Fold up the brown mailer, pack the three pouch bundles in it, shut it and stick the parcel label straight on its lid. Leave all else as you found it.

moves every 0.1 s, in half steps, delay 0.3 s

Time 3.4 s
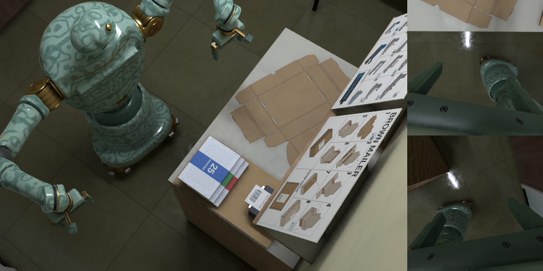C569 R376870326500600500424500435110e319838363 L505868479501600500424501435110e479817547

hold
L499500503
L502500506498500501500
R499498503 L504500511496500501500
R499498503 L505504519494500502500
L507506525493500505500e497518527
L508510529491502505500e494522532
L507514531489502506500e497534539
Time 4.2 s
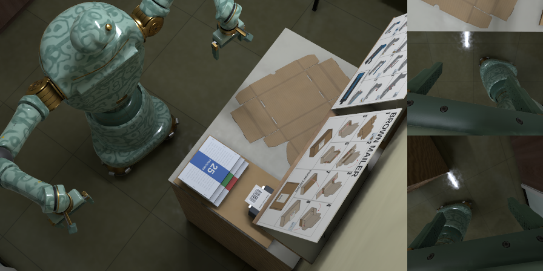C569 R376870326500600500424500435110e319838363 L506869480501600499424500435110e479818548

L507520531488504509500e502544540
L505528530486508509500e503552539
L500534523484512510500e505560538
L495538515483516511500e510568533
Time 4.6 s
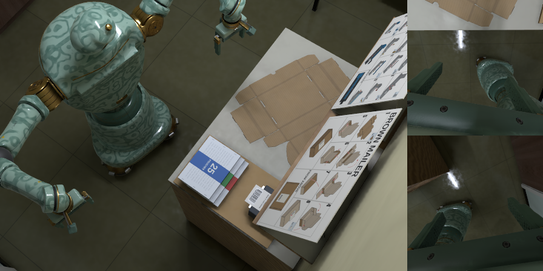C569 R376870326500600500424500435110e319838363 L508871486497600492424492436110e479824556

L491542503481520511500e514570522
L485544488481526511500e520576514
L480544475481530511500e528580501
L474542463482536509500e533576486
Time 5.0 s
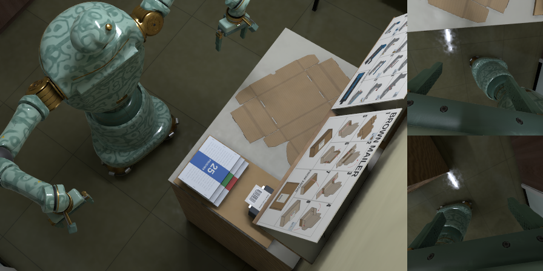C569 R376870326500600500424500435110e319838363 L508878491488597480420478444110e480838564

L469536450481542505500e537570474
L464530441482546502500e541560460
L460522436485548499500e543552448
L457514435487550494500e544544439
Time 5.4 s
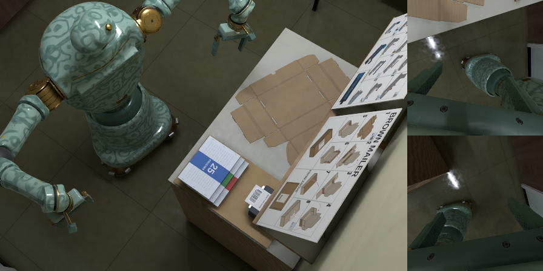C569 R376870326500600500424500435110e319838363 L504888486474592470412465468110e486855565

L455506433488554490500e541518436
L455502435491554486500e538500429
L456496442494552483500e534490428
L459494451497550480500e527476428
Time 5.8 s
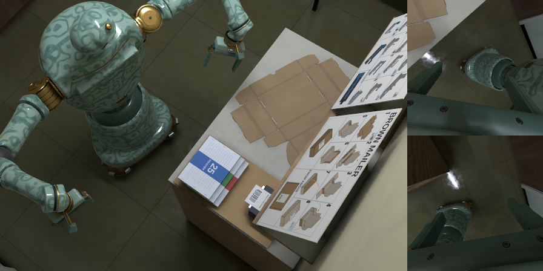C569 R376870326500600500424500435110e319838363 L496894473463589471407464507110e495867554

L464490458498548477500e521468435
L470488464500546477500e516460437
L477490472502542476500e509454443
L482488479504536475500e504450452
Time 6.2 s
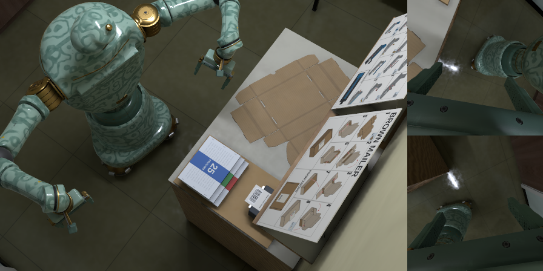C569 R376870326500600500424500435110e319838363 L485893458466593484416478549110e504863534

L486488486506530476500e500452460
L492488490507526478500e497454463
L497490492506522481500e495460470
L498490494505518483500e492464477
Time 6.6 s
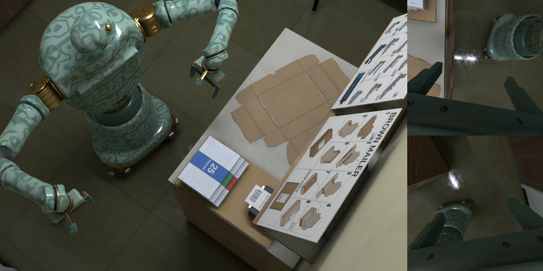C569 R376870326500600500424500435110e319838363 L480891452481598495432491572110e505852523

L499492498504514488500e492468484
L500494500503510490500
L500494500502504493500
L500498500501502497500
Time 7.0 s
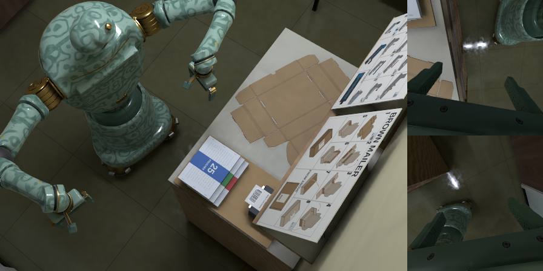C569 R376870326500600500424500435110e319838363 L480889450494600501443496582110e503844517

hold
hold
L499498503
hold
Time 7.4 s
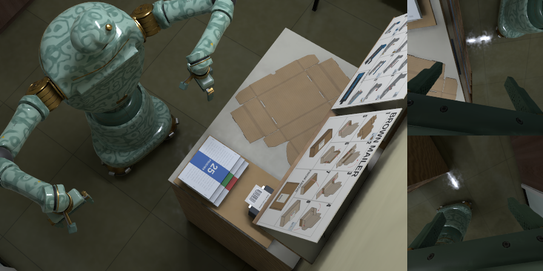C569 R376870326500600500424500435110e319838363 L480889450498600503446496584110e503843516

R501498502
R505500502499494498500
R513502506501488496500
R523504511502482493500
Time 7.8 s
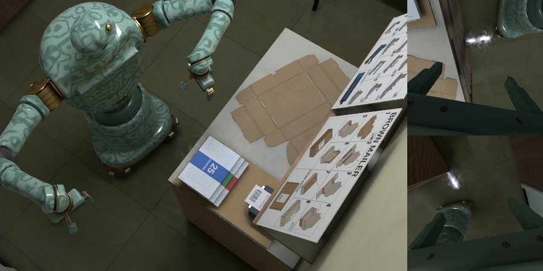C569 R376870326500600500424500435110e319838363 L480889450498600503446496584110e503843516

R533504514501474491500e508496499
R540506517500468489500e510496498
R551506524501462485500e510498498
R560508531503456480500e511504496
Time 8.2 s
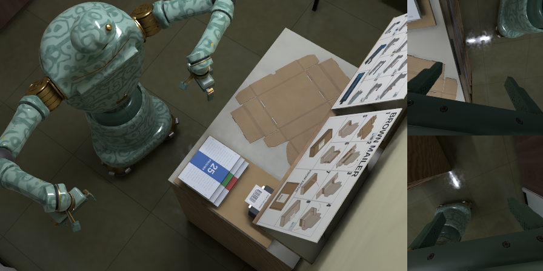C569 R380871327504600501431503427110e320838363 L480889450498600503446496584110e503843517

R569508539505454477500e515506495
R578506546502450471500e517506494
R587502558503446467500e516504496
R593498570505446462500e519506495
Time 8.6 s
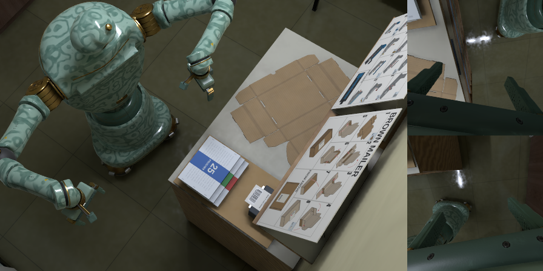C569 R390873332513599504453510412110e322838362 L480889450498600503446496584110e503843517

R597492580508446457500e519506495
R598484590510448450500e519512493
R599472598512452445500e517514494
R597462605515458441500e525514493
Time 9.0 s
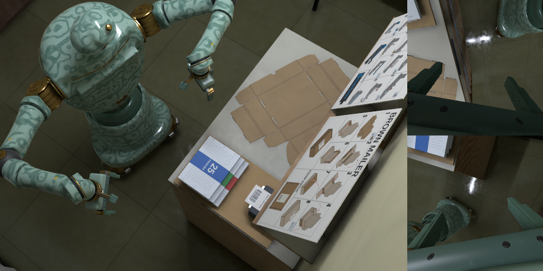C569 R412873346535592518500520402110e328839361 L480889450498600503446496584110e503843516

R594452607518464438500e526512495
R589440604522472437500e524516496
R581430594524482438500e525516493
R577424583524492438500e526516495
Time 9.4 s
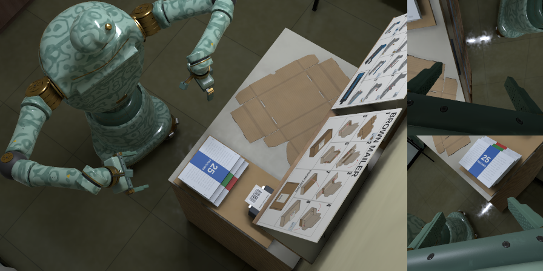C569 R434867368558569542542519411110e333842360 L480889450498600503446496584110e503843516

R571424566526502442500e526518495
R566424546528512447500e526522495
R562432520527524456500e528528494
R560440495525534463500e528524496
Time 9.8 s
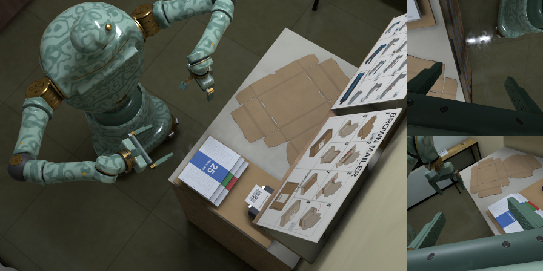C569 R452852387576530558558510419110e339844359 L480888450498600503446496584110e503843517

R557454475522540473500e526524497
R553474458518546485500e529526498
R545494443513550495500e527528499
R536514440507548508500e527530499
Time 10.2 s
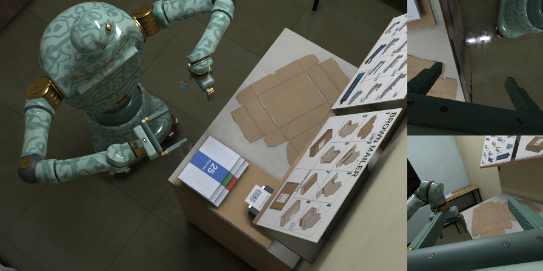C569 R464840390588498547547509412110e344848358 L480889450498600503446496584110e503843516

R528538443503544520500e525530499
R520560450499538532500e526528501
R509572465496530542500e524526502
R496582484494518547500e524526502
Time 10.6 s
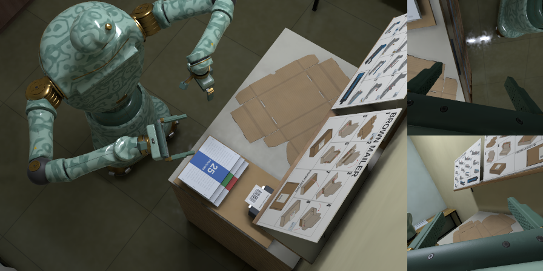C569 R474838379599491513515516402110e350853358 L480889450498600503446496584110e503843516

R485586499493508551500e522524503
R478586514491496552500e520522503
R468582529489486553500e518520504
R462576537489478551500e519520506
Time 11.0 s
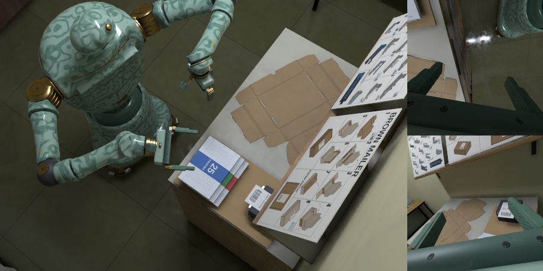C569 R477854371597521491488514402110e355859358 L480889450498600503446496584110e503843516

R458566543489472546500e517518505
R455556546492468541500e517518505
R452546545492464537500e515518505
R454536542492462531500e512514504
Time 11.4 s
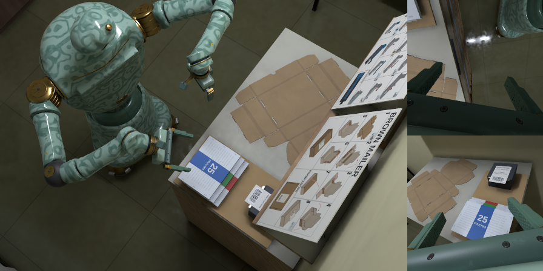C569 R469874378580560499497501400110e360865359 L480888450498600503446496584110e503843517

R455528540494462525500e512512504
R459522534495466523500e510512505
R463514528495468517500e510510505
R468512524497472514500e508508504
